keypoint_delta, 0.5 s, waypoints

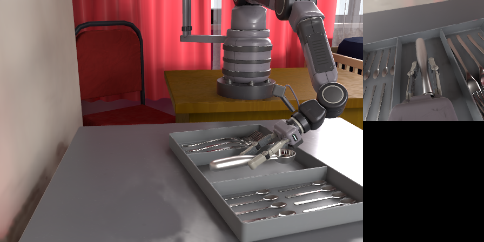R 141 296 707, -82 54 -20, -29 -9 95, 23. Camera 336, 0 29 96, 100 1 0

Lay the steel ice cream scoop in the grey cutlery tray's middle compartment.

R500516500493498522507502477
